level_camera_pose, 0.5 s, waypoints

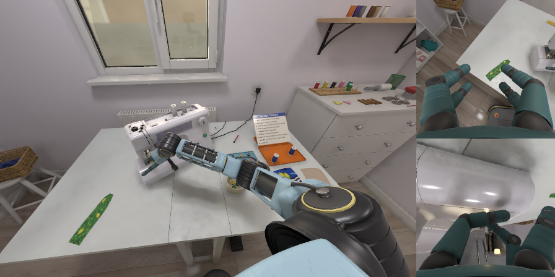R -241 514 450, -47 79 38, -63 0 -78, 51, tips 18 25 104, 19 92 115, -19 10 131, -19 -30 131. L -477 294 98, -41 77 50, 77 0 63, 51, tips 19 34 131, 19 -33 131, -19 -33 131, -19 33 131. Base. Head -34 40. Camera 1373, 0 65 76, 100 0 0
R440628363453579538437500422051t500500500i500500500m500500500r500500500 L381574274459577550577500563051t500500500i500500500m500500500r500500500 B500500500 E500500

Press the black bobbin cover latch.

R437634367452579538437500422051m500500501r500500501 Li500499500
